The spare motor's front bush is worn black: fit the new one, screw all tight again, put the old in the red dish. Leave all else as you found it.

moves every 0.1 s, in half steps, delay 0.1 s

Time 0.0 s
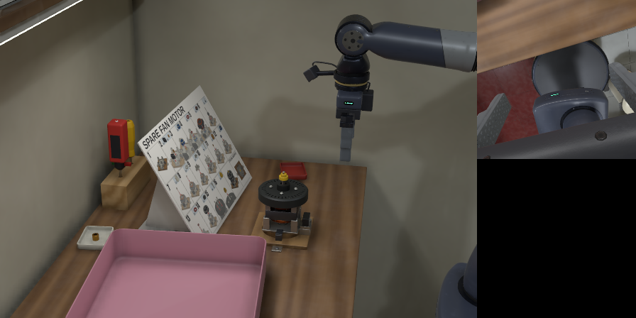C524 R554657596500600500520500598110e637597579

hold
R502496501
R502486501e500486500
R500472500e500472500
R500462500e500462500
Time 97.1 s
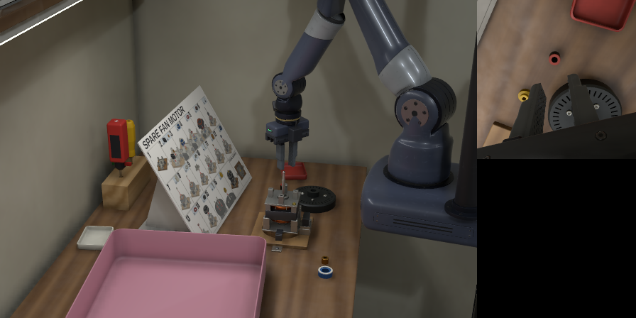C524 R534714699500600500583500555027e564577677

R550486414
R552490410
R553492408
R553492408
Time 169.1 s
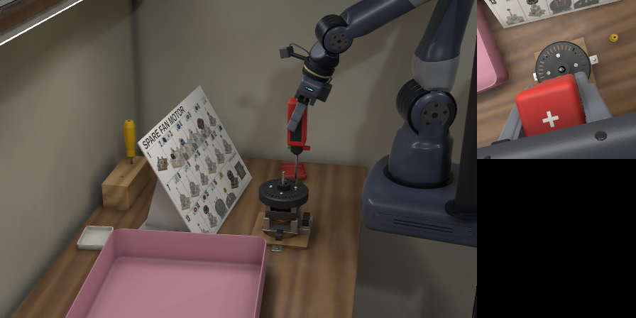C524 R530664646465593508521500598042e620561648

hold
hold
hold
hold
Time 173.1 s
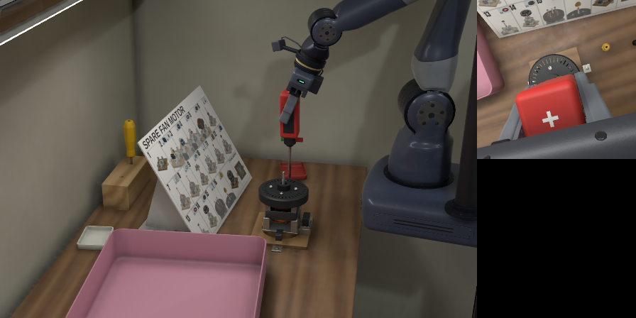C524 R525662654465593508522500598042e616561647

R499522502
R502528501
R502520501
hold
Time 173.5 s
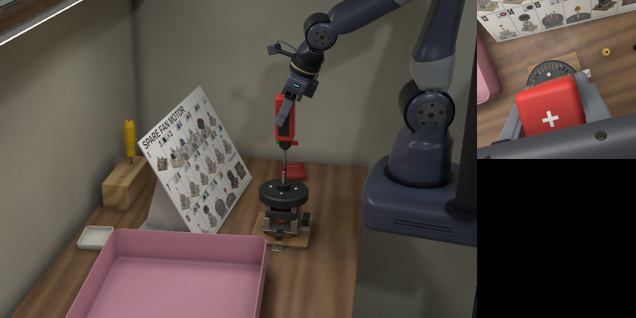C524 R524665655465593508522500598042e614561647

hold
hold
hold
hold
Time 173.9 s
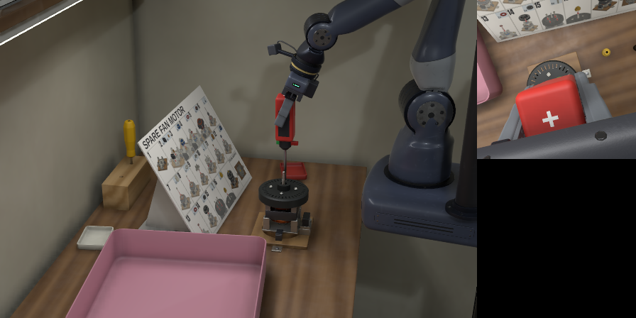C524 R524665655465593508522500598042e614561647

hold
hold
hold
hold
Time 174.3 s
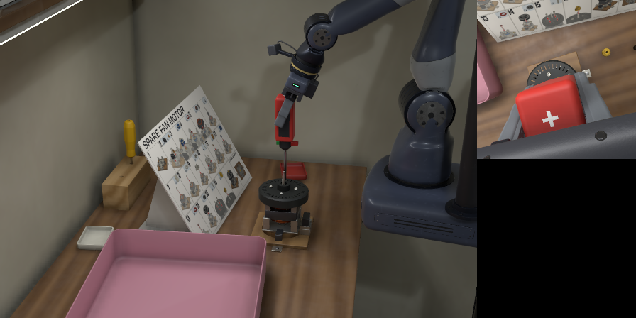C524 R524665655465593508522500598042e613561647

hold
hold
hold
hold
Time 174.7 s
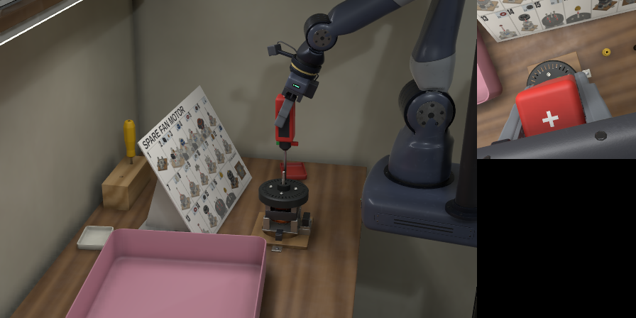C524 R524665655465593508522500598042e613561647

hold
hold
hold
hold
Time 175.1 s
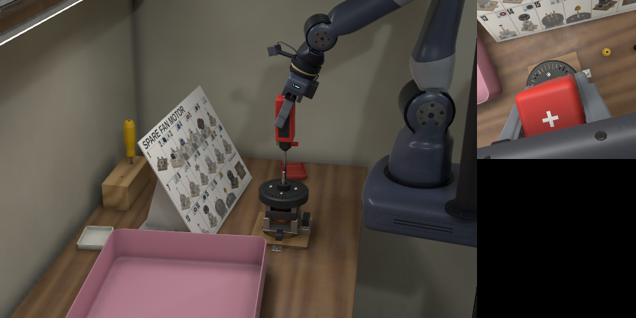C524 R524665655465593508522500598042e613561647

hold
hold
hold
hold
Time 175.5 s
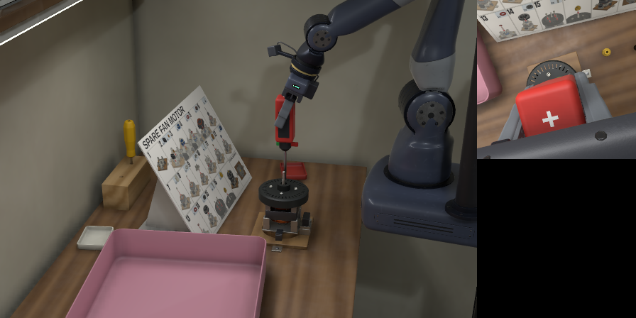C524 R524666655464593508522500598042e613561647

hold
hold
hold
hold
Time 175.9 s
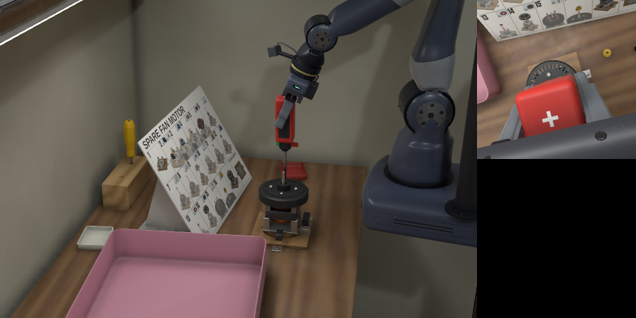C524 R524666655464593507520500598042e613561647

hold
hold
hold
hold
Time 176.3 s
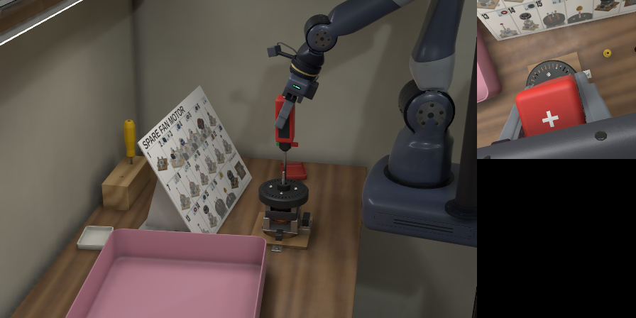C524 R524666655464593507520500598042e613561647

R504506500498500499500
R503500499498494499500
R503494499
R503484499
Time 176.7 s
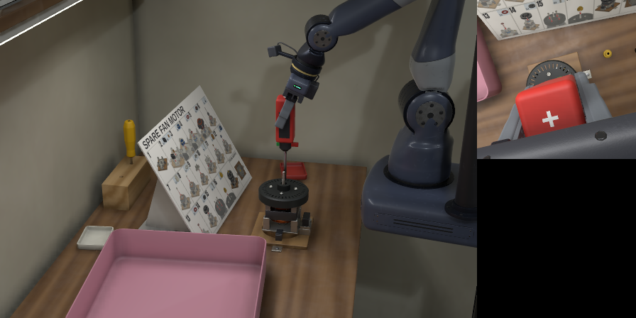C524 R524666655464593506517500599042e614561647

R503472499
R496466503
R480464512502500505500
R458460523503500511500
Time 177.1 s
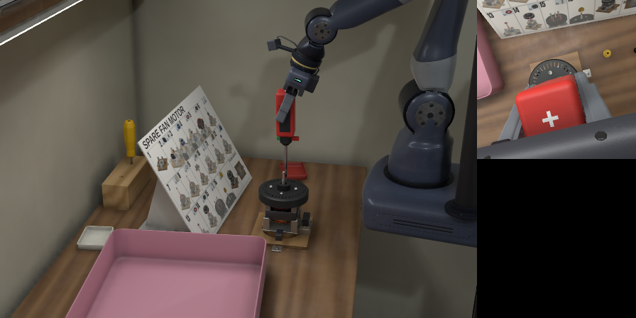C524 R523660655464593506517500598042e617561646

R438452531502500513500
R424442537502500517500
R421440537504500518500
R423438538504502518500
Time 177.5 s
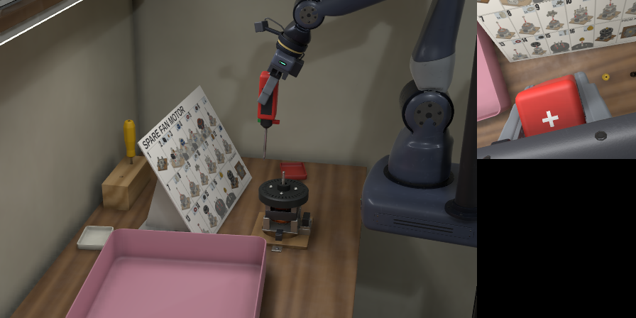C524 R509649662454589508517500599042e611561646

R422438540503502520500
R423438538503502520500
R421438537504502518500
R419440538504502518500
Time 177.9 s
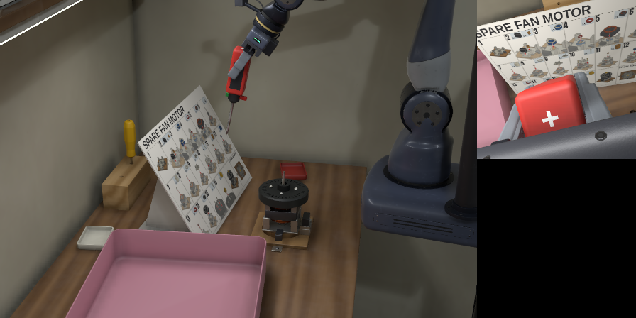C524 R492637670443582511519500598042e603561648

R416446539504502518500
R412456537502502517500
R408474533502502510500
R404492531
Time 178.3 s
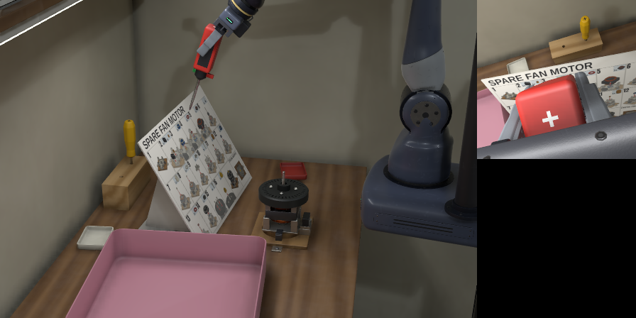C524 R473627678434574513520500598042e589562651

R405508526500502500500
R408520524501502498500
R415534520499502497500
R420548519498502495500
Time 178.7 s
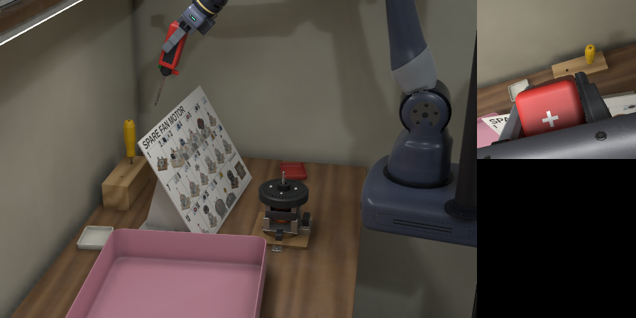C524 R450631684436575514521500598042e569569656

R433564514496500486500
R446576512495500479500
R459588510494500477500
R468590508494500477500
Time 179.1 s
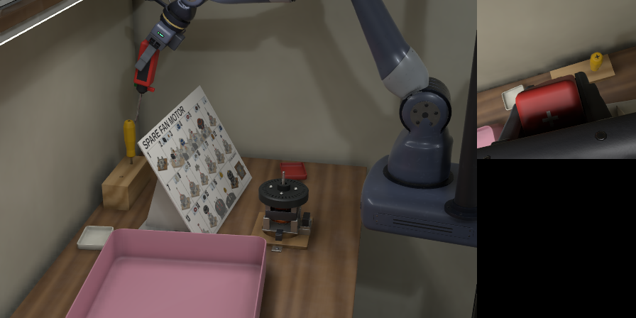C524 R437648687447584512522500598042e549582661

R471590507495500475500
R474582507496500478500
R479566505496500482500
R487544502497500489500
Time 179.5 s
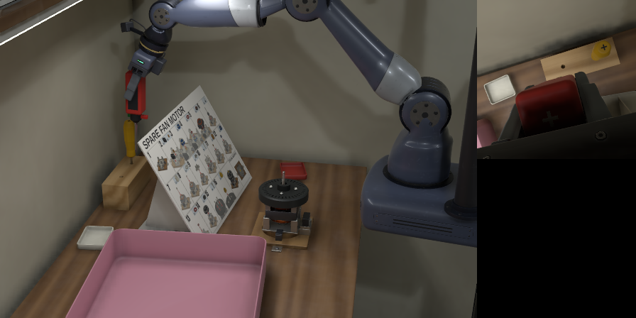C524 R431665688461592509522500598042e535598664

R495520502498500495500
hold
hold
R504496500
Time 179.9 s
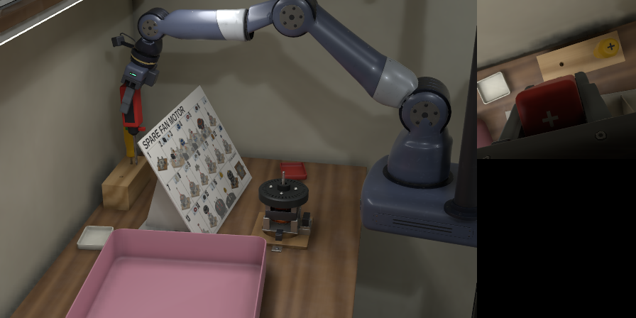C524 R430669688465593508522500598042e533602664

R499498502
R481508506
R463520510
R454528510
